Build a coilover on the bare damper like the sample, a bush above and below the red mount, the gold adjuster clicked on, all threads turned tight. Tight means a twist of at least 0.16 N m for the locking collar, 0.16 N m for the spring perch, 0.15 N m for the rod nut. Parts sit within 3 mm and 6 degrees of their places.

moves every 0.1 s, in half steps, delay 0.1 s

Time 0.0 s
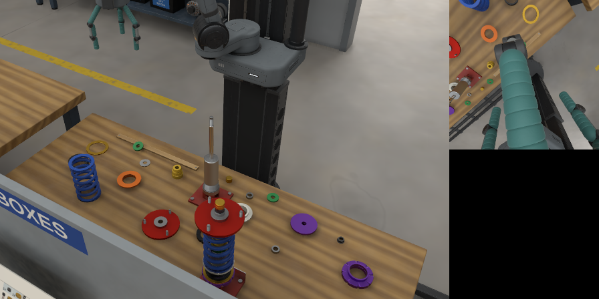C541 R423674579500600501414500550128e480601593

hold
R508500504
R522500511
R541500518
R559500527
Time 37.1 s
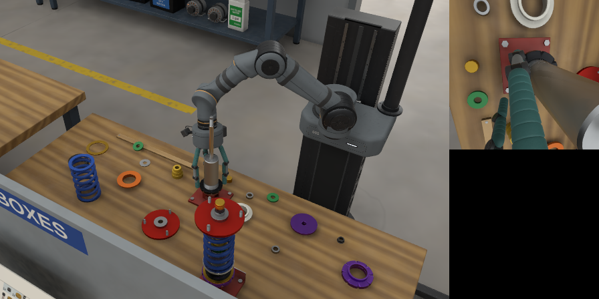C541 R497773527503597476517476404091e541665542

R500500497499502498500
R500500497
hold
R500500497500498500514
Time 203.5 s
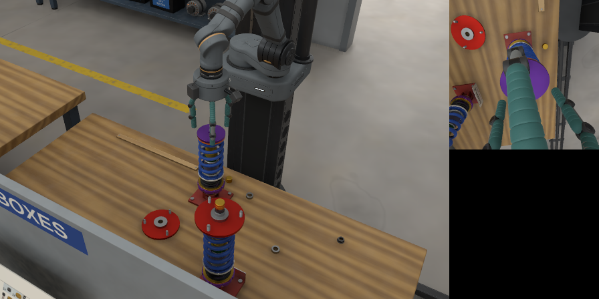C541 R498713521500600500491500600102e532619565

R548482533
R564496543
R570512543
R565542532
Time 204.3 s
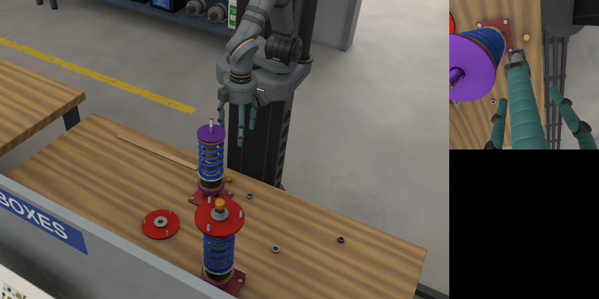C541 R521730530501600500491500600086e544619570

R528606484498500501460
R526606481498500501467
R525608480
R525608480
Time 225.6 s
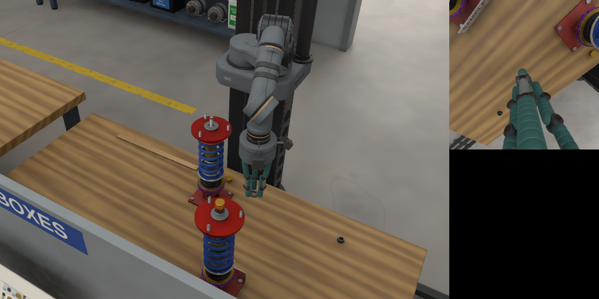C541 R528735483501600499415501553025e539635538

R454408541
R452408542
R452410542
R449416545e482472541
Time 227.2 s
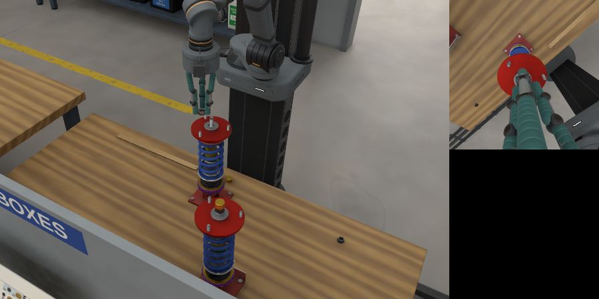C541 R491693518500600500415500553025e527616565

R535512510
R536514509
R526514507
R511516504
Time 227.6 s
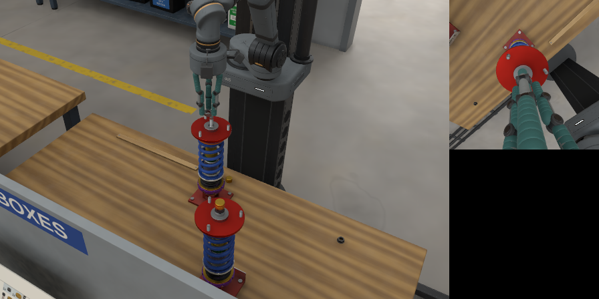C541 R497695520500600500415500553025e531615568

R501520502
R500528500
R500536500
R500536500
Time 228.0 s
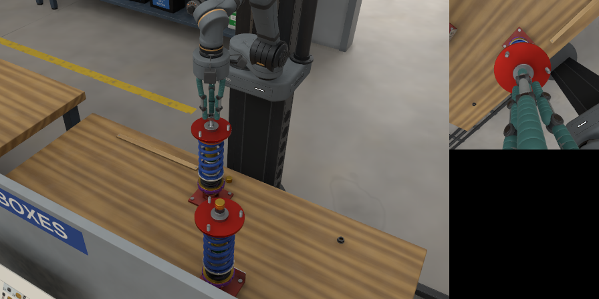C541 R498701520500600500415500553025e531616567

R500528500
R500514500
R500504500
hold
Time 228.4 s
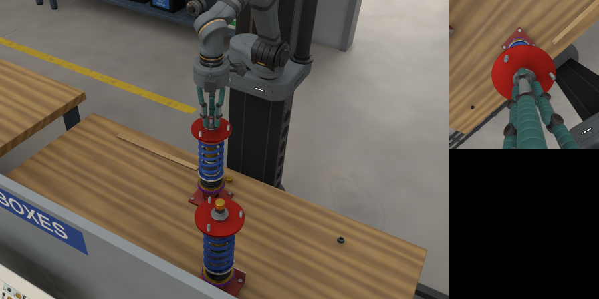C541 R498705520500600500415500553025e531616566

hold
R500502500500500500515
hold
hold
hold
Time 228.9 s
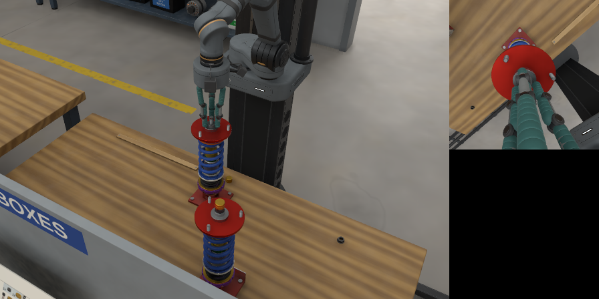C541 R498706520500600500415500553034e531616566

hold
hold
R500488500
R500466500
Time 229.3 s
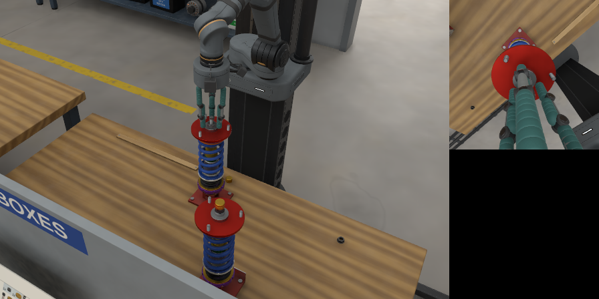C541 R498705520500600500415500553040e531616567

R500452500
R500450500
R500462500
hold
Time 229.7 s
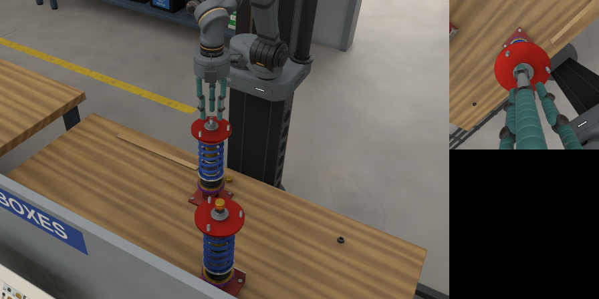C541 R498695520500600500415500553040e532615569

R500498500
hold
hold
B500503502
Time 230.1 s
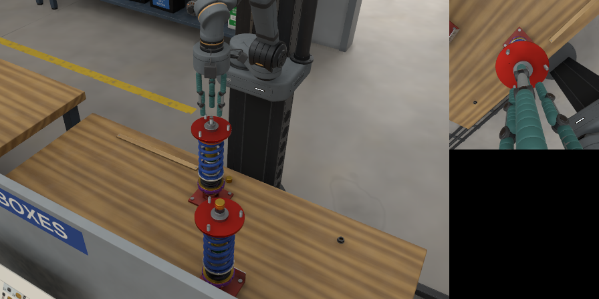C541 R498694520500600500415500553040e532615568

B500510507
B500520514
R506500498 B500531522
B501541529
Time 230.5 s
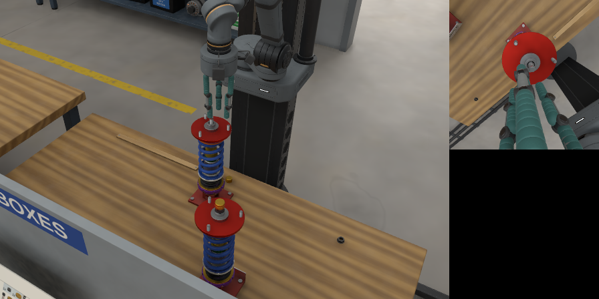C541 R508694515501600500413501550040e541615564

B502549534
B504556539
B506562543
B507565546
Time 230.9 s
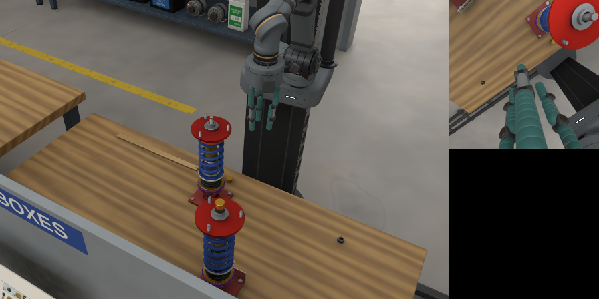C541 R542694500500600500408500540040e569615553

B510567548
B513566548
B515565546
B516560543
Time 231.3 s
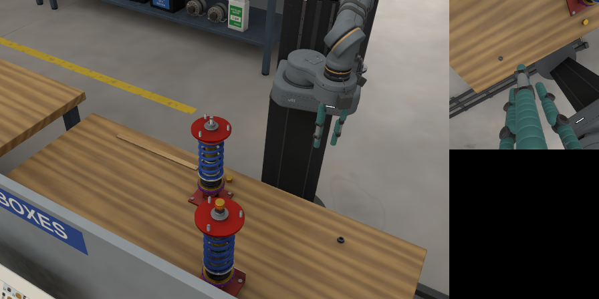C541 R585694483500600500403500526040e603615540

B516554540
B516547536
B515539530
B512530523
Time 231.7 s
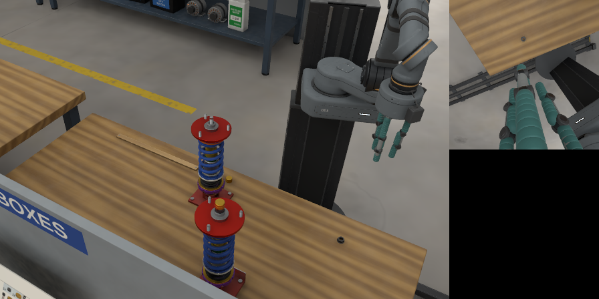C541 R617694473500600500401499516040e629615530

B508520515
B504510508
hold
hold
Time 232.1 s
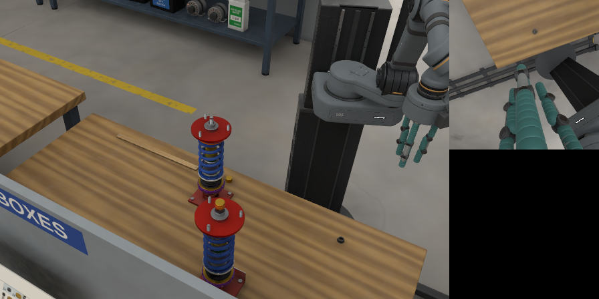C541 R626694470500600500401500513040e636615528

hold
hold
R500504500500502500500
R492524502500508500500
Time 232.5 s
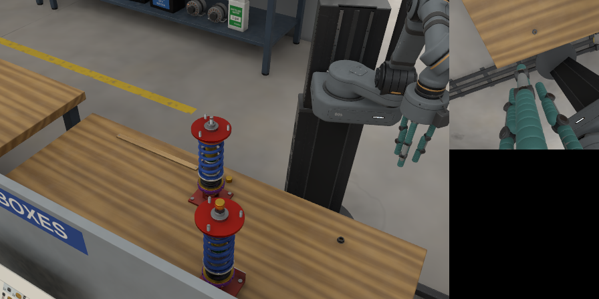C541 R626695470500600500401500513040e636615528

R485550504500516500500
R476578504500526500500
R472596505500534500500
R469604506500538500500
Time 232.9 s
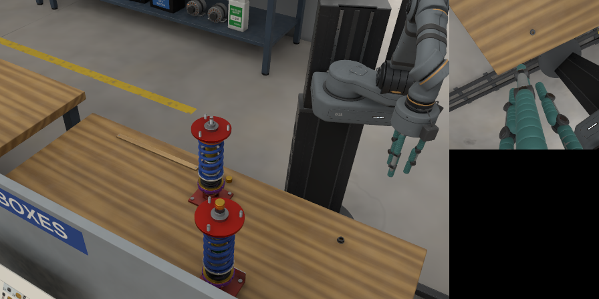C541 R621710471500600501405500531040e635617525

R469604506498540501500
R469600508498540501500
R471598508499538502500
R470596506499538502500
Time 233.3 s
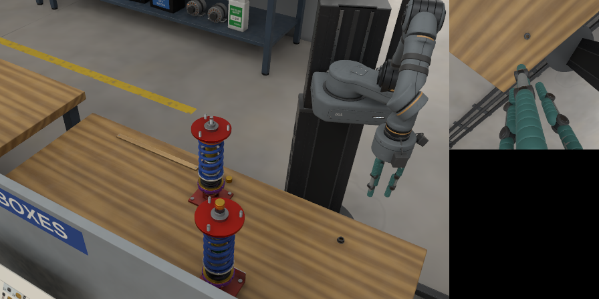C541 R615732473500600501418500557040e630622516

R469598506498538501500
R469600506498540501500e468552459
R469602506498540501500
R469604506499538502500
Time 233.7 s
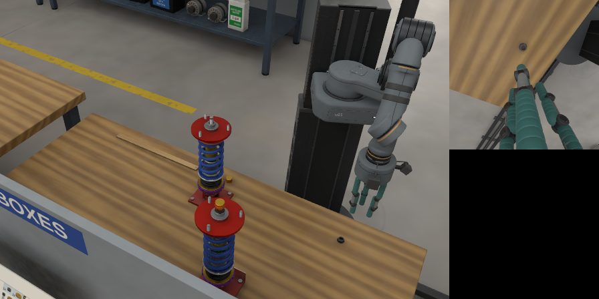C541 R608754475501600501437500578040e623633506

R469602506499536502500
R472586505498530501500
R478562504498522501500
R490532503498512501500
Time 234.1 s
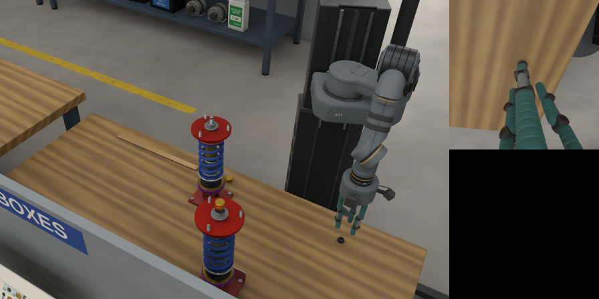C541 R603772476501600501456500590040e615645499

R498510501
hold
hold
hold
hold
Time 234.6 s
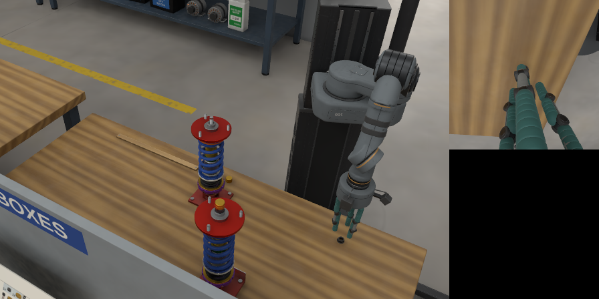C541 R602774476500600500458500591040e614646498

R496500501
hold
hold
hold
R502512501500494500500
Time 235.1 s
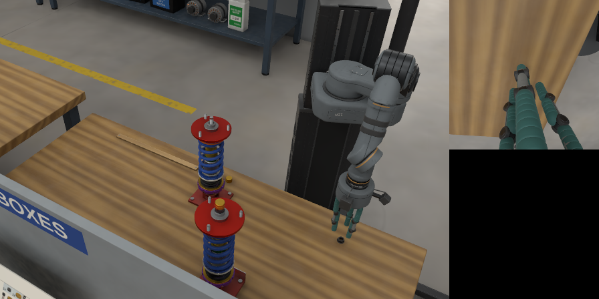C541 R602774476500600500458500591040e614646498

R502524501500486500500
R504532499500480500500
R504538499501480502474
R502540501501486502500
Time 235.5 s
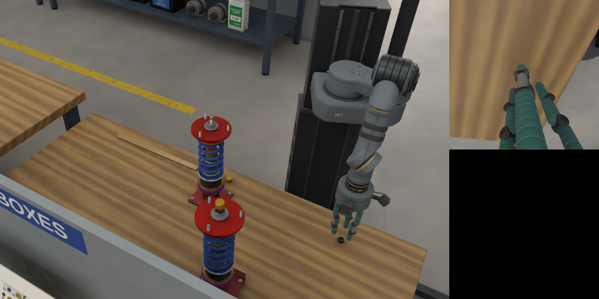C541 R603779476500600500448500585040e613651495

R502536501
R500522500498498501500
hold
hold
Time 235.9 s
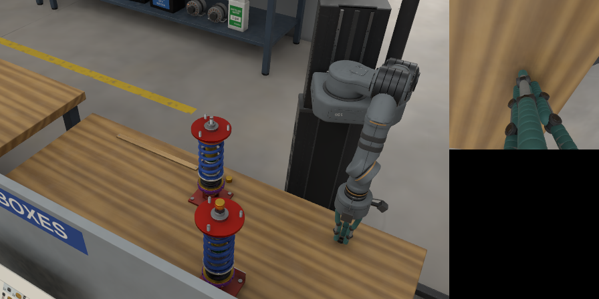C541 R603785476500600500444500583019e613656494

R496480501500498500500
R490458503500494500500e504468522
R472442512500484500500
R454438521502474499500
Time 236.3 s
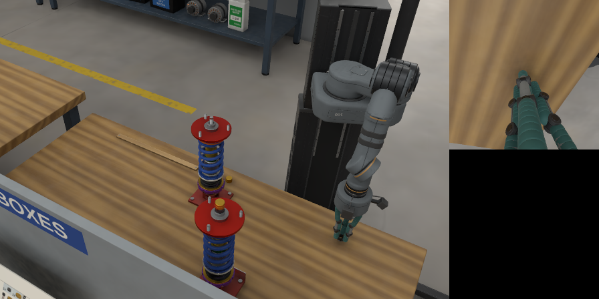C541 R601779477500600500441500581018e612649498

R436436525502464499500
R429434527502458499500
R427430530502456499500
R425428530502456499500
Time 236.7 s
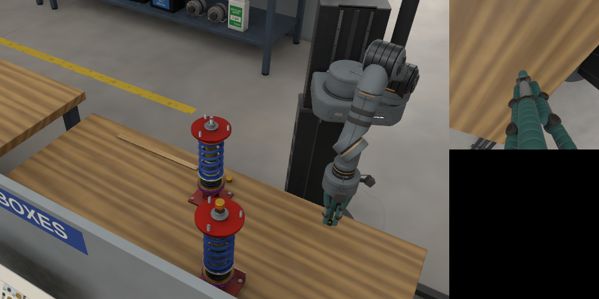C541 R588765482500600500421500562018e605638506

R425430530502454499500
R425432528502452499500
R425432528502452501500
R422430527501450502500
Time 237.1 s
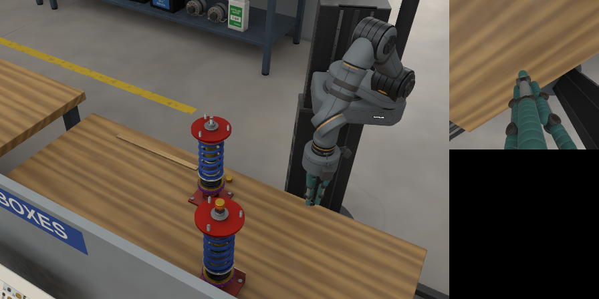C541 R572750489500600500405500531018e599628514

R424432526500450500500
R424432526502450499500
R422432525502448501500
R422432525502446501500
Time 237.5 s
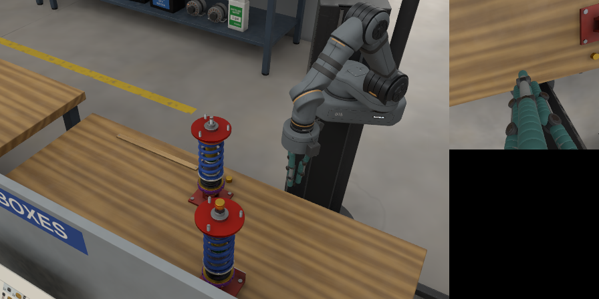C541 R556735494500600500400500495018e594623520

R422432527502446499500
R422432527500448500500
R422432525500448500500
R422432525500448500500
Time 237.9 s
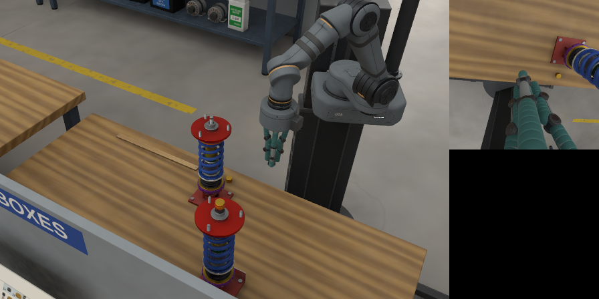C541 R540720500500600500410500456018e587620523

R422434525500448500500
R420436526500450500500
R418438528500452500500
R417440528500454500500e437512511
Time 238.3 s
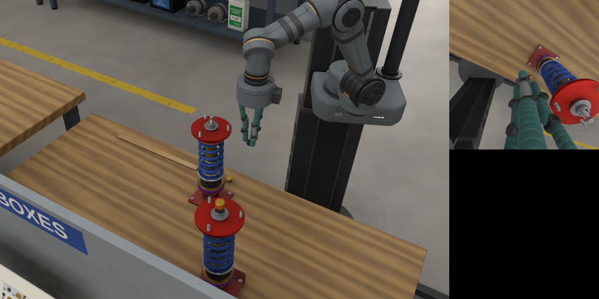C541 R523706506500600500433500426018e576619526

R415446529500458500500
R417452528501464502500
R430466525501476502500
R447478518500484500500e447504520
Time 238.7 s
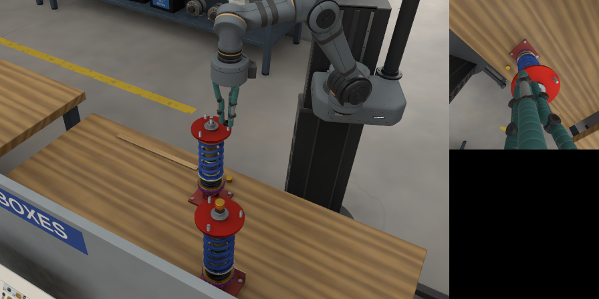C541 R506694512500600500456500410018e561622529

R472490510e469498516
R488498503498498501500
hold
hold
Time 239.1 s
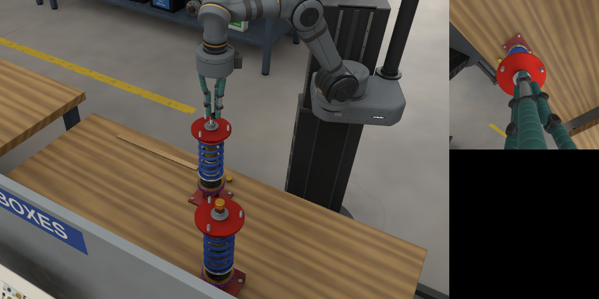C541 R500693514500600500461500408018e557622531

hold
hold
hold
hold
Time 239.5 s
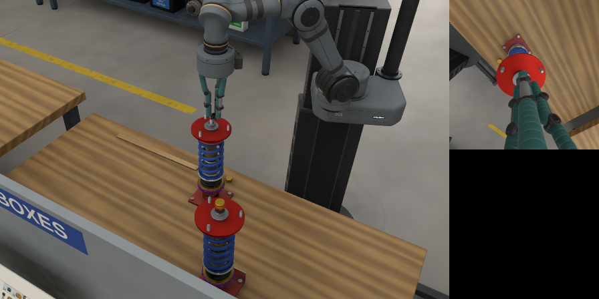C541 R500693514500600500461500408018e557622531

hold
R494506516
R488510532
R488512534
R492512523
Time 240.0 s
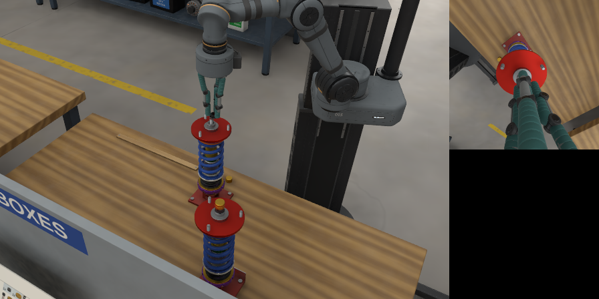C541 R499694518500600500461500408018e556621533

R495514512
R499516502
R500518500
R500518500
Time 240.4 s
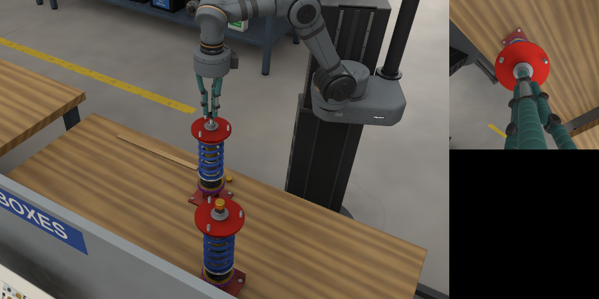C541 R498697520500600500461500408018e556622534

R500520500
R500520500
R500512500
hold
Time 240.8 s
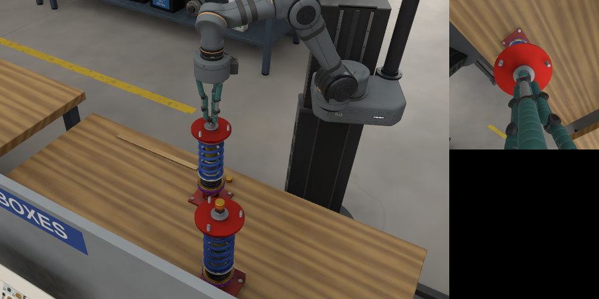C541 R498701520500600500461500408018e556622533

R500502500
hold
R500502500500502500500
R500502500500516500500
R500502500500536500500
R500502500500564500500
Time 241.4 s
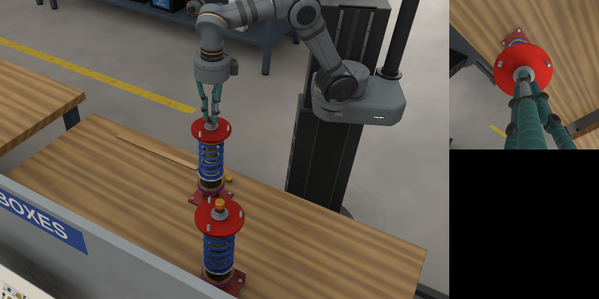C541 R498701520500600500453500412018e556622533

R500502500500588500500
R500502500500602500500
R500502500500604500500
R500502500499606498500
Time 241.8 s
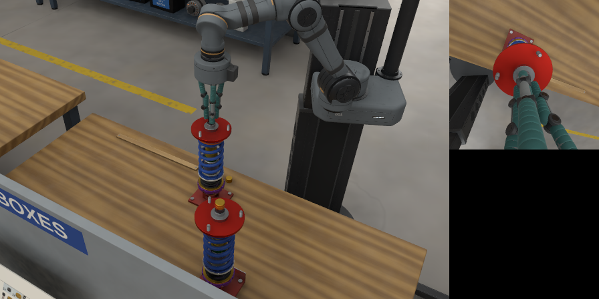C541 R498701520499600500409500458018e556623532

R500502500499606498500
R500502500500606500500
R500502500500606500500
R500502500498606501500
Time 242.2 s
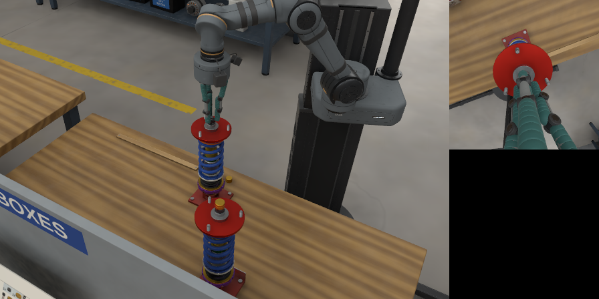C541 R498701520500600501406500534018e556625531

R500502500498606501500
R500502500500606500500
R500502500499606498500
R500502500498606499500
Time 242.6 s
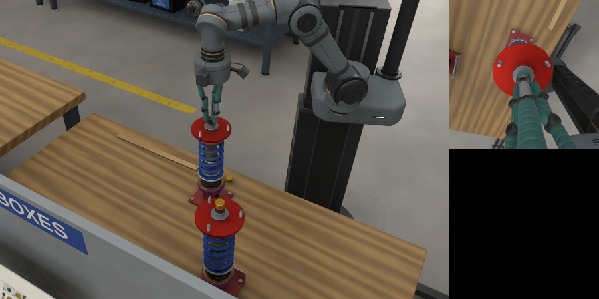C541 R498701520500600501458499591018e556627530

R500502500498604501500
R500502500500604500500
R500502500500606500500
R500502500500606500500
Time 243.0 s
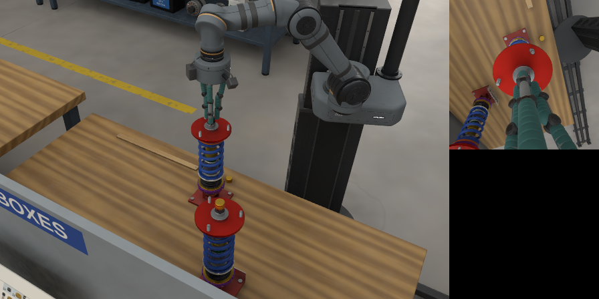C541 R498701520500600500534500594018e556628530

R500502500500606500500e498520494
R500502500500604500500
R500502500500606500500
R500502500500606500500
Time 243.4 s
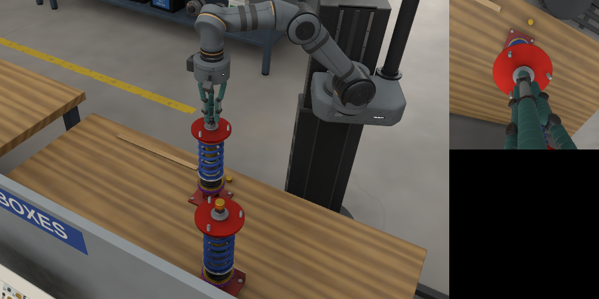C541 R498702520500600500591500542018e556632529

R500502500500606500500
R500502500498604501500
R500502500498604501500
R500502500499606498500
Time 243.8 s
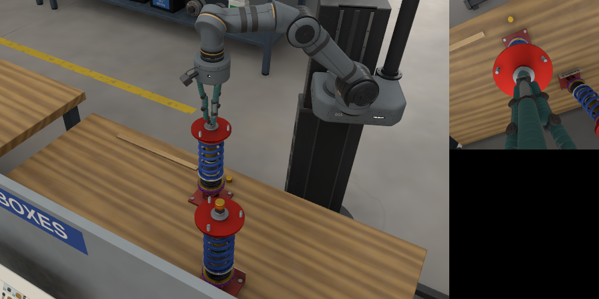C541 R498702520500600500594500465018e557634529

R500502500499604498500
R500502500500604500500
R500502500500598500500
R500502500500576500500
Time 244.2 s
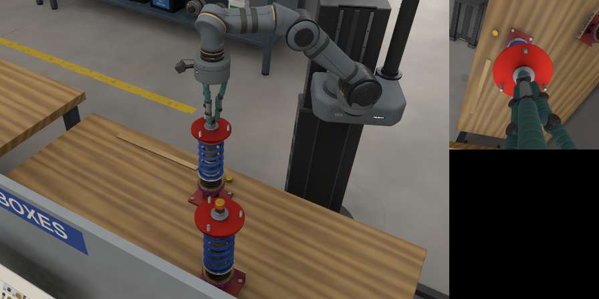C541 R498702520500600500543500410018e556636529

R500502500500550500500e499514498
R500502500500526500500
hold
hold
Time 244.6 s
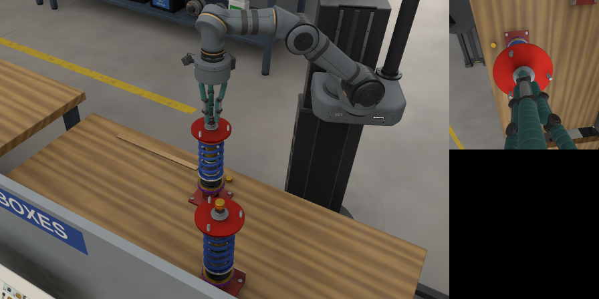C541 R498702520499600500512500401018e556638529

R500502500499500498510
hold
hold
hold
